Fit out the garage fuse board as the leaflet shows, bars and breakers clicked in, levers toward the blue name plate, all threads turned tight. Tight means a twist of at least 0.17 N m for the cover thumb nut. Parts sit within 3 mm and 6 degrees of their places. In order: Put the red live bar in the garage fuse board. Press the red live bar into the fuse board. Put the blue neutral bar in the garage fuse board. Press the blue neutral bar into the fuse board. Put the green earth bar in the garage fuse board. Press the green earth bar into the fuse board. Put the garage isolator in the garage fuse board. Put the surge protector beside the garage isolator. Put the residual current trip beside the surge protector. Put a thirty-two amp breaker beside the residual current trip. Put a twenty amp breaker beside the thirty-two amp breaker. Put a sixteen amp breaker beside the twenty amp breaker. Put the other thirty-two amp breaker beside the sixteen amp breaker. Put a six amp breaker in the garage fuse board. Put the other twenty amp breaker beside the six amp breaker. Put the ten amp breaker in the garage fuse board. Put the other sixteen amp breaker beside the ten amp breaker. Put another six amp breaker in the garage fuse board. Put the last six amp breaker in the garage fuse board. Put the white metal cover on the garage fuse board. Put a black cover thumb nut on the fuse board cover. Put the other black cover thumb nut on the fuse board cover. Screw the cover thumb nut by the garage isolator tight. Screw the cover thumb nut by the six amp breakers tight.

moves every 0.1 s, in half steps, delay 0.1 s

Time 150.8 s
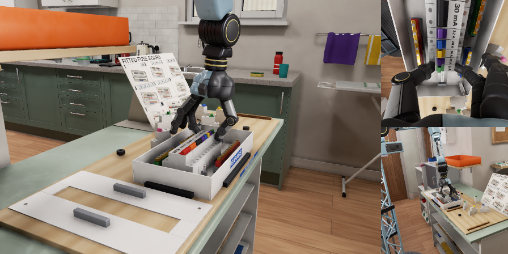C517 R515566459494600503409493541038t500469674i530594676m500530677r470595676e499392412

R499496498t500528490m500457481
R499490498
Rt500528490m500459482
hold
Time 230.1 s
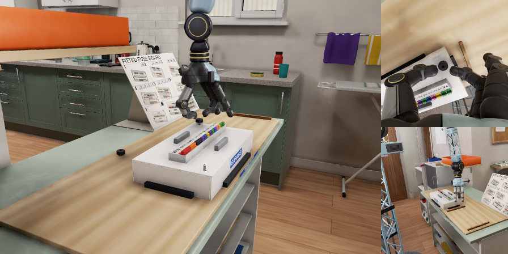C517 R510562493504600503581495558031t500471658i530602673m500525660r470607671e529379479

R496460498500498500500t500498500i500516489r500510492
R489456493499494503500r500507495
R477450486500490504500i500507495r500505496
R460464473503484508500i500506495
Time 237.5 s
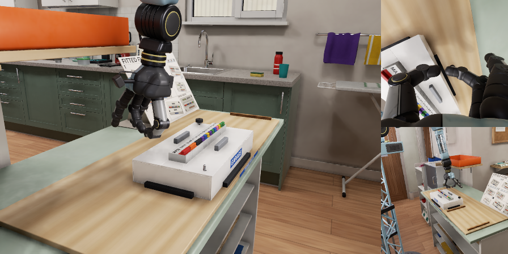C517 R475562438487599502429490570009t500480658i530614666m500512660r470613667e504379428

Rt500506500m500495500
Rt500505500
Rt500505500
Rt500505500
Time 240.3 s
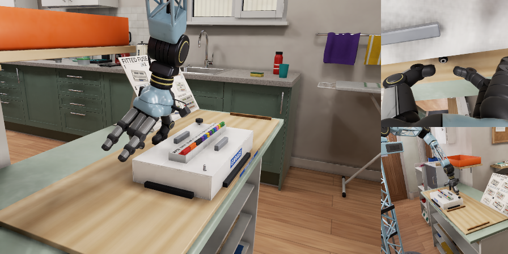C517 R473577456478597509443495418038t500468658i530625657m500530660r470625657e499415384

hold
hold
hold
hold
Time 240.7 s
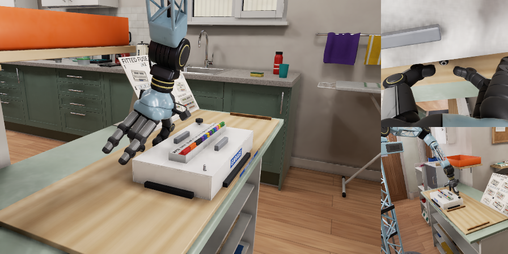C517 R473578456477597509443495418038t500468658i530625657m500530660r470625657e499415384

R500508500
R500516500
R500526500499500498500
R498528501
R500524500
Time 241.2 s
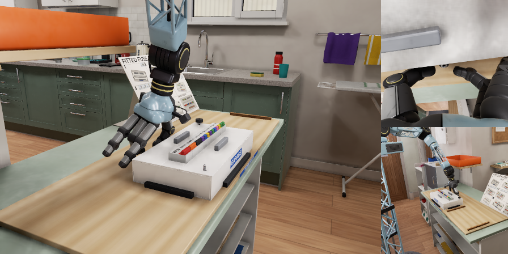C517 R473581456478597509443495418038t500468658i530625657m500530660r470625657e499419386

R502516499
R502506499
hold
hold
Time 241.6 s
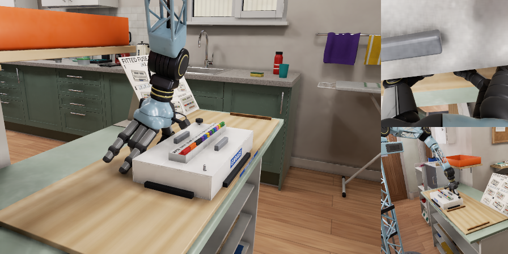C517 R473584456478597509443495418038t500469658i530625657m500530660r470625657e499420386

Rt500503500m500496500
Rt500505500m500495500
Rm500495500
R499502498m500495500
Rt500503500m500495500
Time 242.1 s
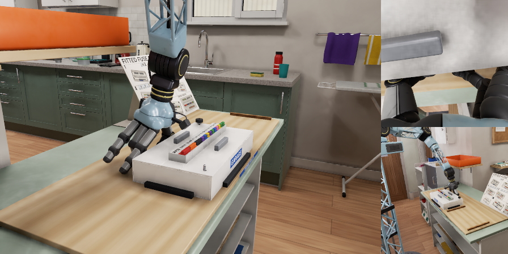C517 R473584456478597509443495418029t500472658i530625657m500525660r470625657e499420386

Rm500495500
Rt500503500m500495500
Rt500504500m500495500
Rt500504500m500495500
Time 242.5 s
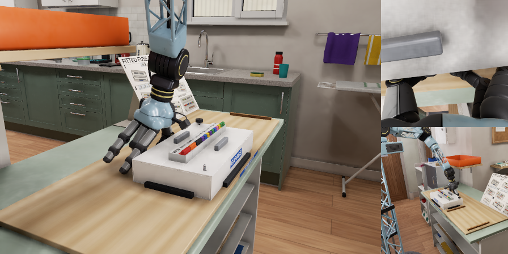C517 R473584456478597509443495418022t500474658i530625657m500519660r470625657e499420386

Rt500499500m500499499
Rt500501499i500498502m500496498r500496503
Rt500502499i500494505m500496497r500493506
Rt500504499i500491507m500495498r500493506
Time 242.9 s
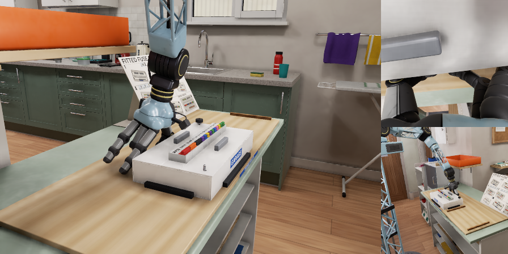C517 R473584456478597509443495418020t500474657i530622659m500517660r470621660e499420386

Ri500492507r500492506
Ri500492506r500492506
Ri500492506r500492506
R500502500500500500500m500495498r500492505
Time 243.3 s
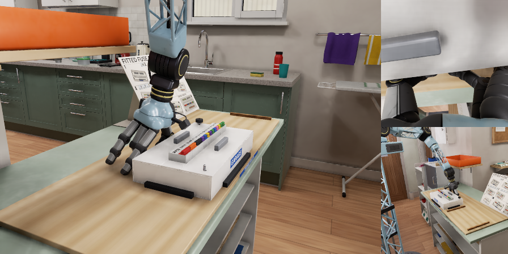C517 R473584456478597508443494418019t500475657i530617663m500517660r470612667e499420386

Ri500492506r500492505
hold
R501500502i500492506r500494503
R499496503i500494504
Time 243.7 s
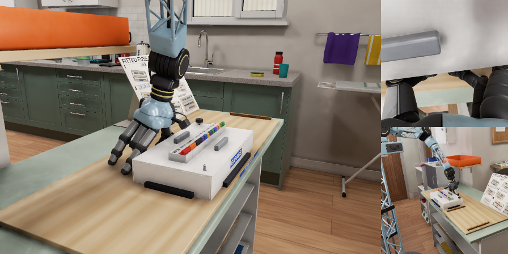C517 R473584455478597508443493418018t500475658i530616665m500517660r470604672e499420387

R499492503
R499488503
R499484503t500504499i500494504r500499501
R497478502t500503499m500497499r500501499
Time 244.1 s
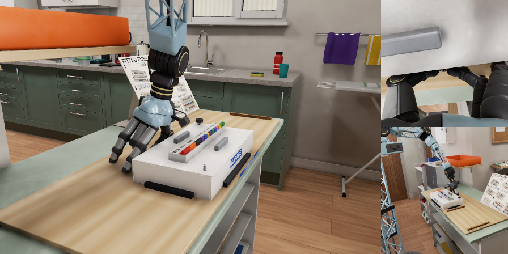C517 R473582456478597508443494418017t500476658i530610669m500516660r470601673e499418387

R497474502i500498501r500505498
R496476500t500502499i500502499r500507496e500482496
R497482502r500506496e500488493
R498490501i500502498r500504497
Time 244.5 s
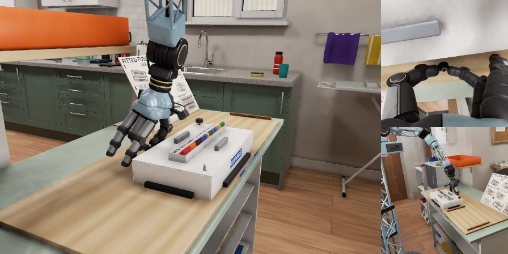C517 R472577456478597508443494418017t500476658i530610669m500516660r470606670e499414386

Ri500504497r500503498
hold
Ri500500499r500502499
Ri500499500
Ri500498501
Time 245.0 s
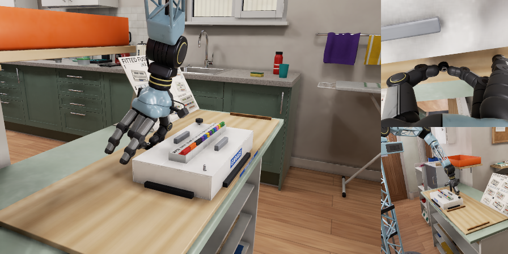C517 R472577456478597508443494418017t500476658i530611667m500516660r470610668e499414385

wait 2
R496492505
R492482510498502501500
R487470520495506503500
R486466527488514507500
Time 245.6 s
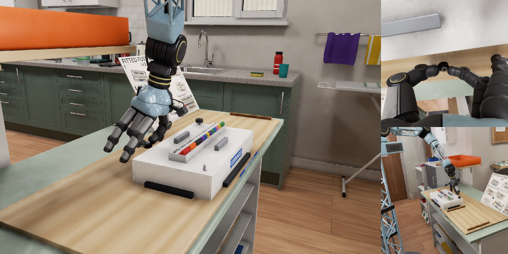C517 R471574458478597508442493419017t500476658i530610668m500516660r470611668e498411388

R490474532480526513500
R498486534472534515500
R501494535466540517500
R503498536461542517500
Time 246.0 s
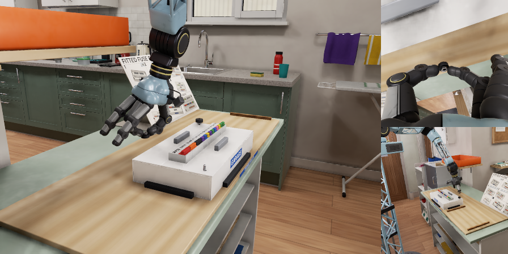C517 R469570464470595499429477433017t500476658i530610668m500516660r470611668e498406405

R503498536458542517500r500499501e513498631
R503498536455542514500t500503499i500498501m500496498r500498502e520500631
R503498536454542512500i500496502m500495498r500496503e527508630
R503498536453540511500t500504499i500494503
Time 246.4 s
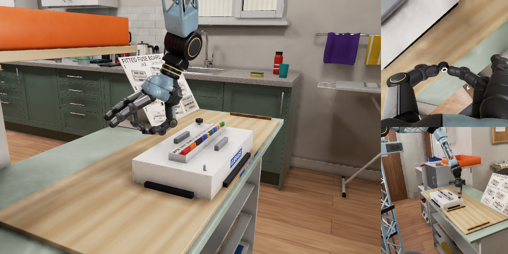C517 R469569470458589483418455466017t500476658i530609669m500516660r470610669e501405430

R503498536451538509500i500494504
R503498536450538507500m500494498r500498501
R503500536449536506500i500496502r500498501
R502498534448534504500
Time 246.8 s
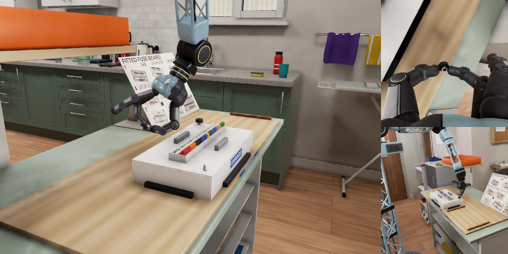C517 R469569477447579469416446506016t500477658i530603672m500516661r470606671e509409453

R502500534447532502500i500498501m500494497r500497501
R502500534444532502500
R505500535443530500500r500497502
R505500535445528499500r500497501
